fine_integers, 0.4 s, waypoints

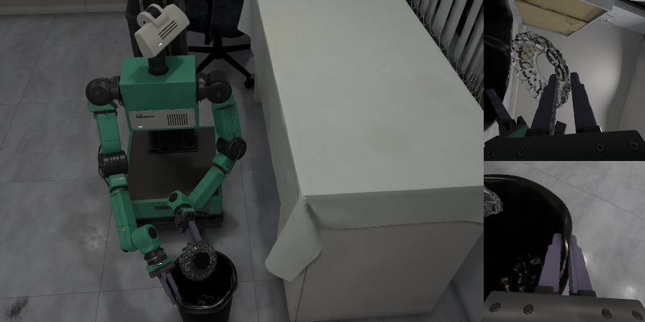R 635 24 242, 70 40 -59, 49 -87 -1, 9. L 507 104 368, 93 30 19, -27 27 92, 17. Camera 1370 165 1631, -69 6 -72, 8 100 1
63498,2400,24179,-25222,-6516,-12851,874,50744,10442,36796,6612,13525,12651,1720

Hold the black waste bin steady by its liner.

63514,2398,24185,-25207,-6596,-12947,20,50805,10447,36929,6597,13412,12714,0
